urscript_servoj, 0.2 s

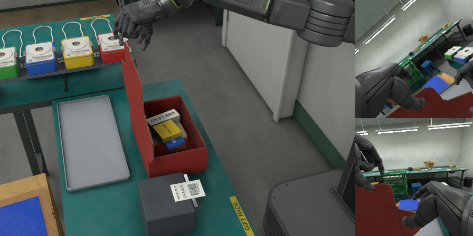R joints 101 43 -111 87 38 -23 120, 707 -148 252, 40 65 -65, 91 -35 21, 30, tips 13 10 105, 13 68 105, 5 37 62, -8 33 55, -18 33 50. L joints 103 -2 -97 48 59 -56 65, 730 -67 321, 34 -9 -94, -94 0 -34, 29, tips 13 -11 105, 13 -68 105, 5 -37 62, -8 -34 55, -18 -33 50. Torso joints 705. Base. Camera 878 851 852, -21 -73 -65, -96 29 -1
servoj([1.7635, 0.7549, -1.9422, 1.5146, 0.6627, -0.3958, 2.0996]) # right
rq_move(161) # right
set_thumb([0.013, 0.010, 0.105]) # right
set_index([0.013, 0.068, 0.105]) # right
set_middle([0.005, 0.037, 0.062]) # right
set_ring([-0.008, 0.033, 0.055]) # right
set_little([-0.018, 0.033, 0.050]) # right
servoj([1.8035, -0.0423, -1.7000, 0.8432, 1.0279, -0.9700, 1.1313]) # left
rq_move(164) # left
set_thumb([0.013, -0.011, 0.105]) # left
set_index([0.013, -0.068, 0.105]) # left
set_middle([0.005, -0.037, 0.062]) # left
set_ring([-0.008, -0.034, 0.055]) # left
set_little([-0.018, -0.033, 0.050]) # left
set_torso([0.705])
set_base([0.000, 0.000, 0.0000])

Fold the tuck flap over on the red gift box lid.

servoj([1.7415, 0.7363, -1.9310, 1.4927, 0.6469, -0.3943, 2.1088]) # right
rq_move(162) # right
set_ring([-0.009, 0.034, 0.056]) # right
servoj([1.7960, -0.0354, -1.7058, 0.8590, 1.0162, -0.9671, 1.1476]) # left
set_thumb([0.013, -0.012, 0.105]) # left
set_ring([-0.009, -0.034, 0.055]) # left
set_little([-0.018, -0.034, 0.050]) # left
